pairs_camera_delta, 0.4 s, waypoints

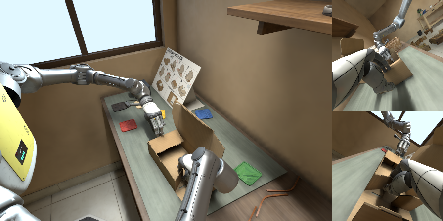R 65 258 762, -16 68 71, -44 -70 56, 0, tips 18 45 134, 19 59 135, 7 48 67, -11 47 60. L -43 105 903, 28 95 16, -40 -4 92, 40, tips 14 -21 134, 25 -77 135, 7 -77 134, -11 -43 71. Base. Camera 690, -6 -82 -58

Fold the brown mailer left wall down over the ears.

R: position x=+5 y=+5 z=+1 rotation rx=+0.5 ry=+0.4 rz=+0.3 thumb thumb_x=+5 thumb_y=+33 thumb_z=-17 index index_x=+5 index_y=-30 index_z=-16 middle middle_x=+0 middle_y=+0 middle_z=+0 ring ring_x=+0 ring_y=-1 ring_z=+0 | L: position x=+1 y=+10 z=-1 rotation rx=+0.2 ry=+0.2 rz=+0.7 grip=+19 thumb thumb_x=+0 thumb_y=+0 thumb_z=+0 index index_x=+3 index_y=-19 index_z=+1 middle middle_x=+1 middle_y=-19 middle_z=+4 ring ring_x=+0 ring_y=+0 ring_z=+0
